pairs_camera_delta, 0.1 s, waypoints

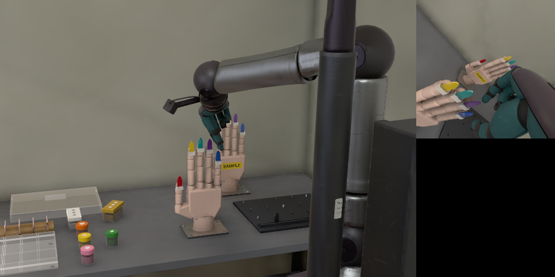R 23 7 1389, 28 84 46, -25 -40 88, 17, tips 15 24 125, 15 70 126, 6 43 74, -10 40 66, -21 39 59. Camera 616, 1 -96 -27

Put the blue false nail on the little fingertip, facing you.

position x=+1 y=-25 z=-15 rotation rx=-1.4 ry=-5.8 rz=-4.3 thumb thumb_x=+0 thumb_y=+0 thumb_z=+0 index index_x=+0 index_y=+0 index_z=+0 middle middle_x=+1 middle_y=+1 middle_z=-1 ring ring_x=+0 ring_y=+0 ring_z=+0 little little_x=+0 little_y=+0 little_z=+0
